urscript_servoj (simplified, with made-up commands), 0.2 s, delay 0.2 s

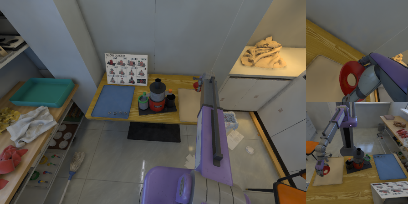R joints 12 81 225 0 -44 0, 845 -154 887, 0 1 -100, 98 -21 0, 93, tips 16 -11 122, 21 105 118, 4 106 123, -13 102 119, -28 98 100. Torso joints 694. Base. Head 5 52. Camera 31 177 1667, 61 5 -79, 9 -100 0
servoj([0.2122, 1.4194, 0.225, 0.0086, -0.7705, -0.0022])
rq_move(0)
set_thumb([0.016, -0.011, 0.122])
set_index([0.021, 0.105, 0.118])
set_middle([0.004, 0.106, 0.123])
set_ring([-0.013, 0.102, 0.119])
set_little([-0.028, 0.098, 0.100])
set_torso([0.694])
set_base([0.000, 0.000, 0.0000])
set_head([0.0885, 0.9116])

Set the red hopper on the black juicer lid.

servoj([0.1377, 1.5341, 0.184, 0.0222, -0.8883, -0.0048])
rq_move(16)
set_thumb([0.011, 0.012, 0.123])
set_index([0.021, 0.087, 0.123])
set_middle([0.005, 0.092, 0.124])
set_ring([-0.012, 0.095, 0.121])
set_head([0.0866, 0.9116])
